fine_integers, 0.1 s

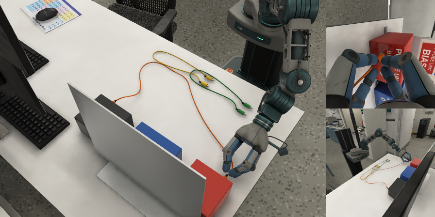R 774 362 61, 88 1 -47, 34 -71 62, 15, tips 0 -21 157, 15 0 157, 0 14 157, -21 0 156. Camera 1213 536 994, -41 -42 -81, -68 73 -4
77395,36229,6114,22276,9278,13400,1512,0,-2058,15655,1458,0,15713,0,1354,15750,-2113,0,15598

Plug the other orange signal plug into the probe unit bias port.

73845,35002,8970,22427,9701,13254,2362,0,-2158,15755,2169,0,15714,0,2168,15752,-2113,0,15698
